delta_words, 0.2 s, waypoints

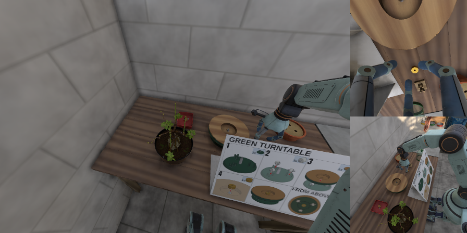R 438 526 336, 0 100 0, 90 0 44, 51, tips 0 -36 147, 28 16 146, -28 16 146. Base. Camera 644, 0 75 66, 100 0 0

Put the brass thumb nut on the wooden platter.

R right 22 down 5 near 4 ccw 23 close 7t500505500i497499500m503499500
